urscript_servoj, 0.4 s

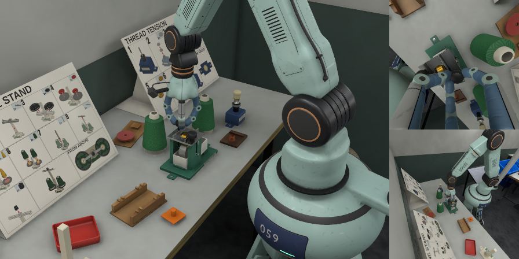R joints 90 23 124 14 34 35, -15 -401 128, 0 1 -100, -73 -69 0, 18, tips 0 -14 145, 20 13 147, -12 -3 141. Torso joints 277. Base. Camera 806 409 808, -63 -58 -52, -69 72 3
servoj([1.5639, 0.4086, 2.1600, 0.2421, 0.5934, 0.6165])
rq_move(223)
set_thumb([0.000, -0.014, 0.145])
set_index([0.020, 0.013, 0.147])
set_middle([-0.012, -0.003, 0.141])
set_torso([0.277])
set_base([0.000, 0.000, 0.0000])

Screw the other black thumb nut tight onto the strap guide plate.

servoj([1.5631, 0.4054, 2.1649, 0.2453, 0.5855, 0.6120])
rq_move(250)
set_thumb([0.000, -0.003, 0.139])
set_index([0.003, -0.006, 0.136])
set_middle([0.003, 0.001, 0.136])
